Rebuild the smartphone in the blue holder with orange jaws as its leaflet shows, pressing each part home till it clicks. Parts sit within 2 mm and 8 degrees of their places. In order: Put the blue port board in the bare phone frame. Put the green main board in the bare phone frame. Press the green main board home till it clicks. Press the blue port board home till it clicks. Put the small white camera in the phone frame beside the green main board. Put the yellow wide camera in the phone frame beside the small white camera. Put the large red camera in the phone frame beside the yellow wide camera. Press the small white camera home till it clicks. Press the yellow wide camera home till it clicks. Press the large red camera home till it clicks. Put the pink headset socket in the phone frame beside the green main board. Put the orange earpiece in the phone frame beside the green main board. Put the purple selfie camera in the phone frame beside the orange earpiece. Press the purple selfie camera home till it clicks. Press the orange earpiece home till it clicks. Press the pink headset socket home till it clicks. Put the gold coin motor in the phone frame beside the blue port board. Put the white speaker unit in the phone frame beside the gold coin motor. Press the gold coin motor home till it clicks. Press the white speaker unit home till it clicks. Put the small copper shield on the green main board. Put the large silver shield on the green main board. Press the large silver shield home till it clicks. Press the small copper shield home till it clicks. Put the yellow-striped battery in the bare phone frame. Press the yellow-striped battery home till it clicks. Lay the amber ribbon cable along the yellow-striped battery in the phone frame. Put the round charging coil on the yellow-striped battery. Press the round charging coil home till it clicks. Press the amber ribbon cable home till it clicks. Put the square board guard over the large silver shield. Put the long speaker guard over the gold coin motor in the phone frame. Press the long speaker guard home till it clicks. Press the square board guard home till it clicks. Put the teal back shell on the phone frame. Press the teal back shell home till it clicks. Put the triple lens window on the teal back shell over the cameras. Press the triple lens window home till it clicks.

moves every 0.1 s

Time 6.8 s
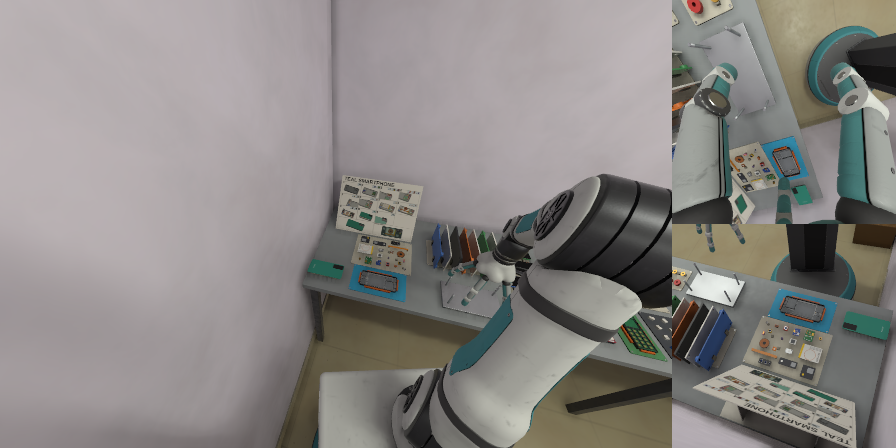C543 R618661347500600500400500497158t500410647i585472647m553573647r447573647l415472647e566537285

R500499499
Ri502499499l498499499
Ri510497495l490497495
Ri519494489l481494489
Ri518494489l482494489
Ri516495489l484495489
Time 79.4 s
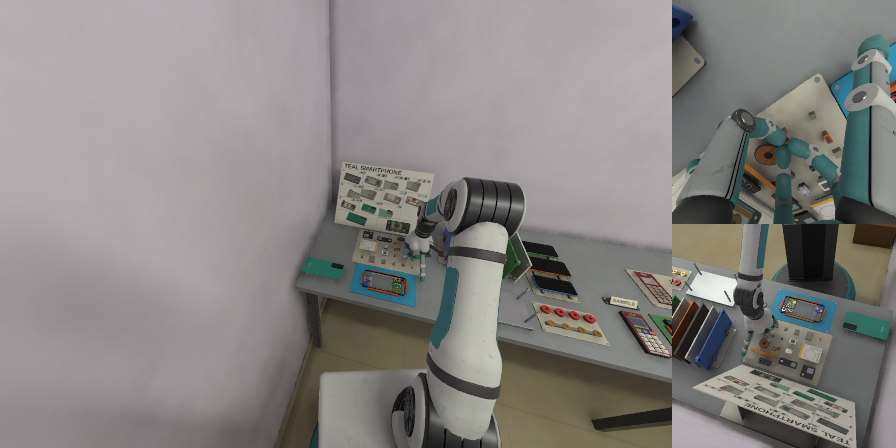C543 R583689398500600500403500526007t500489633i608465634m508509633r493509633l392465633e562560322

hold
hold
R499498496
R496496490
R488496476m498500499r503499497
R481497461
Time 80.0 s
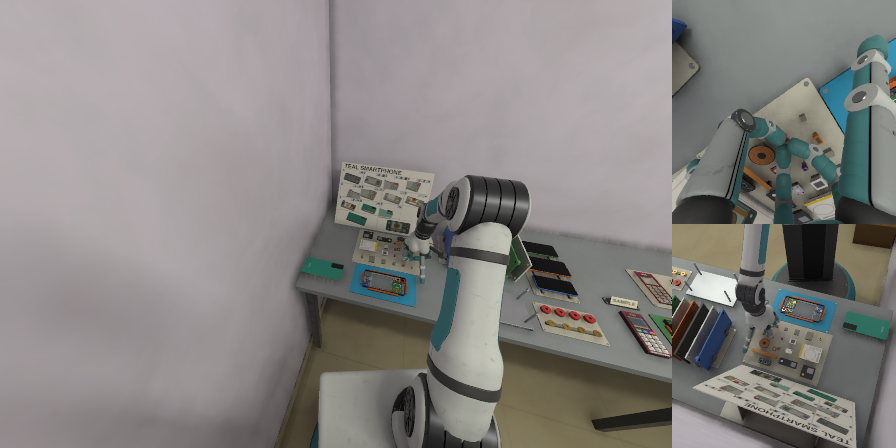C543 R580688393500600500403500526007t500489633i608465634m508509633r493509633l392465633e561557319

R475498448
R473499442500501500500
R473499442
R475499447
R482501461
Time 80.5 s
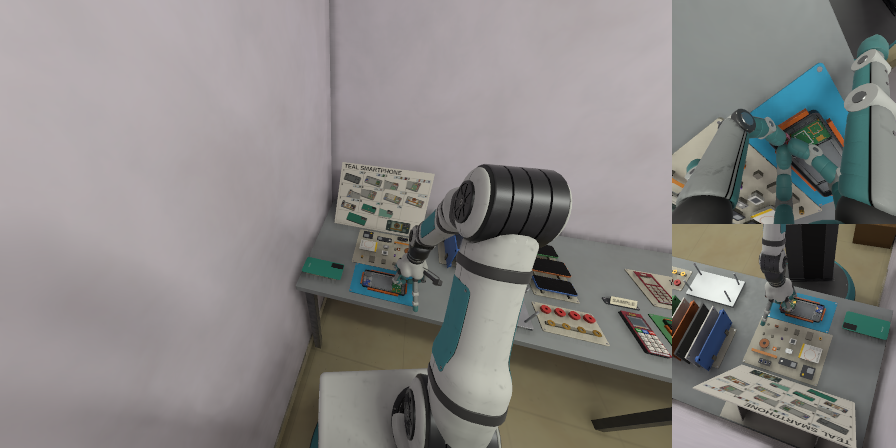C543 R567687365500600501404500527007t500490632i608465634m507510633r493510632l392465633e554543304

R489503476
R495505489
R499506497
R501506499
R501504499
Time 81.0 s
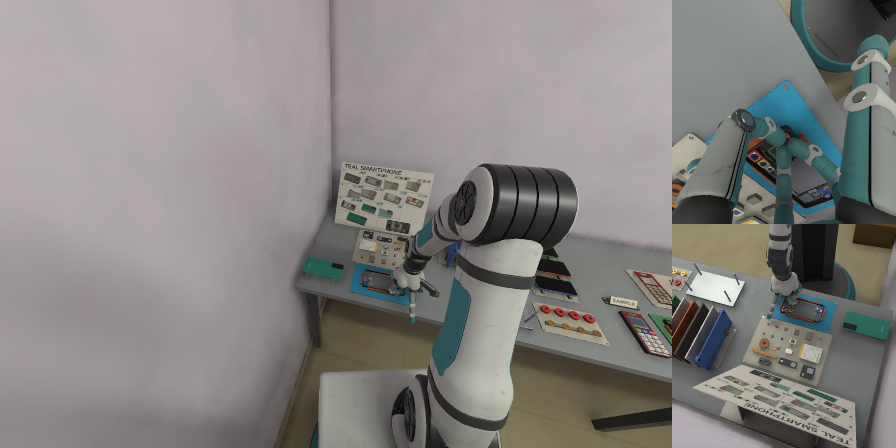C543 R563690359500600500404500527007t500490632i608465634m507510633r493510632l392465633e553543303

hold
hold
hold
R501499500500499500500
R501499500500498500500
R500499500500498500500
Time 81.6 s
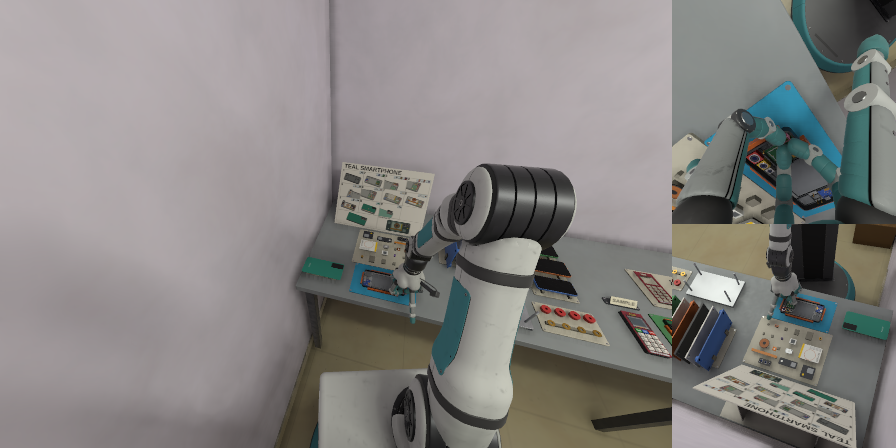C543 R564691359500600500403500526007t500490632i608465634m507510633r493510632l392465633e553543303

R500499499500498500500
hold
R501500499
hold
hold
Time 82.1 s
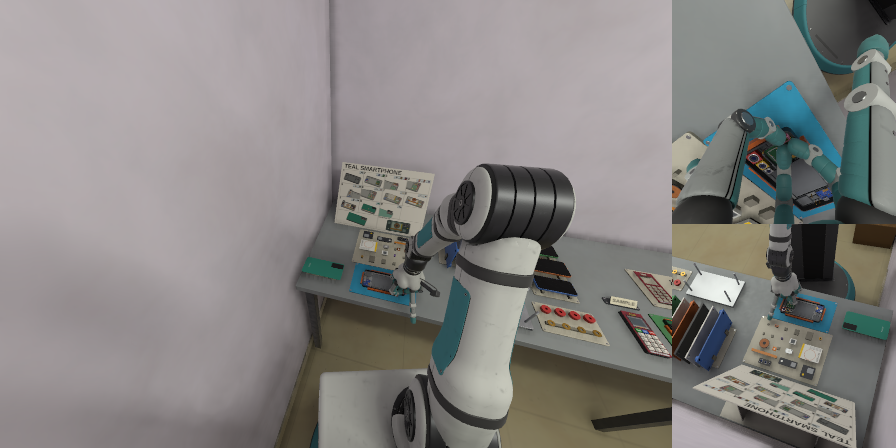C543 R564691359500600500403500524007t500490632i608465634m507510633r493510632l392465633e553543304

Rm499499499r502499499
Rr501499500
Rt500499500m500501500r500501500
Rr499501500
Rt500498500m501501500
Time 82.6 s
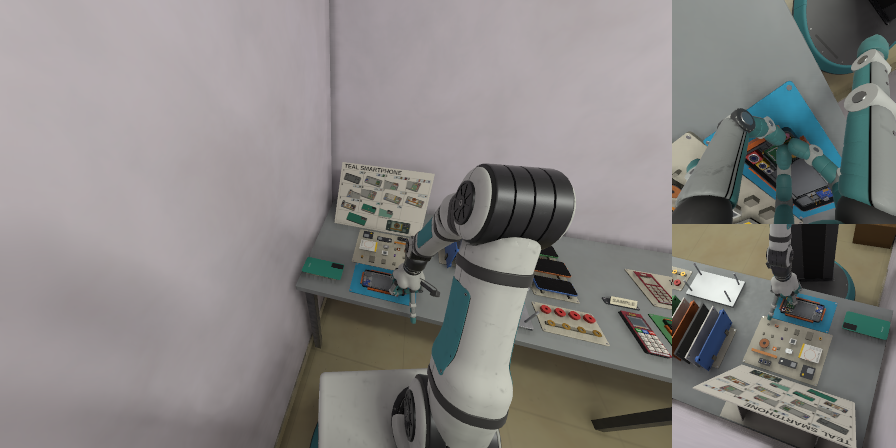C543 R564691359500600500403500524008t500489632i608465634m508510633r492510633l392465633e553543303

Rt500497500i502499498m501502500r499502500l498499498
Rt500497500i503499497m501501500l497499497
Ri504499496l496499497
R500499499
R500496499l497499497
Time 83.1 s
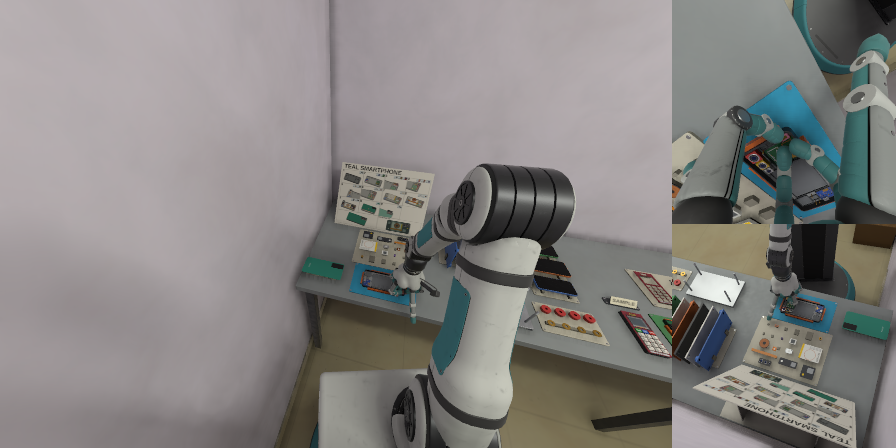C543 R563691359500600500403500524013t500486632i608465633m508511633r492512633l389464631e553543303

R500492499
R501489500500501500500
R501488502500504500500l499500499
R503490508501513500500
R504493515501522500500
